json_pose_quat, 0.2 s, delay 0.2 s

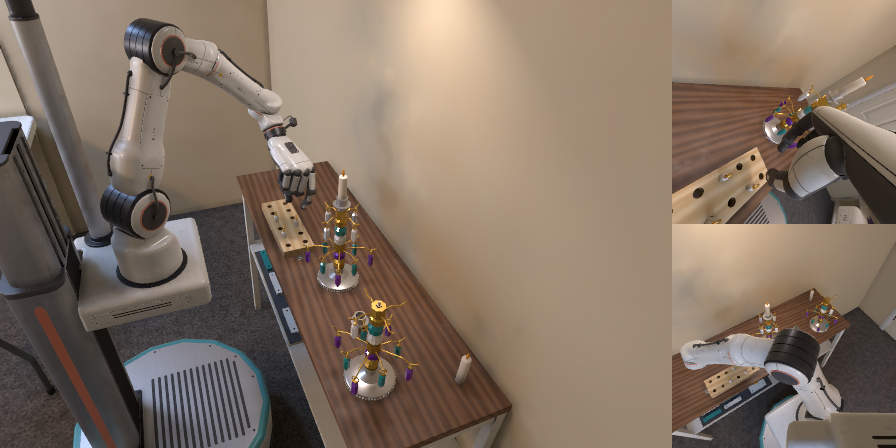R 478 151 166, -18 -14 -97, 49 -87 4, 16, tips 29 42 177, 30 100 178, 8 57 91, -14 54 84, -30 54 77. Base. Camera 170 -952 945, 30 74 -60, 93 -36 3
{"arm": {"position": [0.478, 0.151, 0.166], "rotation": [0.047, 0.962, 0.249, -0.104], "gripper": 0.016, "thumb": [0.029, 0.042, 0.177], "index": [0.030, 0.100, 0.178], "middle": [0.008, 0.057, 0.091], "ring": [-0.014, 0.054, 0.084], "little": [-0.030, 0.054, 0.077]}, "base": [0.000, 0.000, 0.000]}

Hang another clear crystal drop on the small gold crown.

{"arm": {"position": [0.493, 0.198, 0.110], "rotation": [0.052, 0.959, 0.254, -0.110], "thumb": [0.030, 0.042, 0.177], "ring": [-0.014, 0.053, 0.083], "little": [-0.029, 0.054, 0.078]}}
